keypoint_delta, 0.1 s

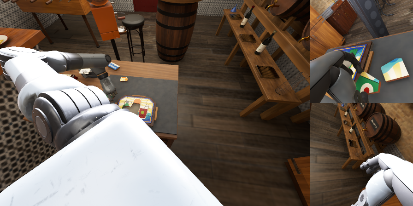R 532 167 107, 0 100 0, 73 0 68, 96, tips 17 -13 122, 29 106 123, 6 107 125, -18 107 121. L -292 634 455, 0 100 -1, -58 1 81, 26, tips 17 -17 108, 27 -75 109, 6 -44 64, -13 -41 57. Base. Head 47 57. Camera 1512, 0 84 54, 100 0 0

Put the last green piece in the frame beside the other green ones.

R500500499 L517501487505500482500500518t501493499i500507498m500499500r500499499 E500500
